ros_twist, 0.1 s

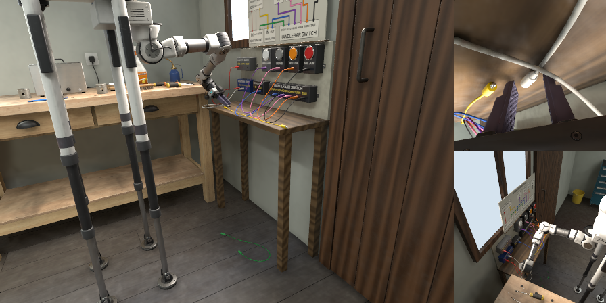R 722 182 780, 40 -60 -69, 83 56 0, 32. Base. Camera -113 -1271 1061, 46 82 -33, 86 -50 -5

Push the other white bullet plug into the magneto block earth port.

twist: {linear: {x: -0.001, y: -0.002, z: -0.007}, angular: {x: 0.00, y: 0.00, z: 0.00}}
gripper: {position: 0.032}
cmd_vel: {linear: {x: 0.000, y: 0.000}, angular: {z: 0.00}}
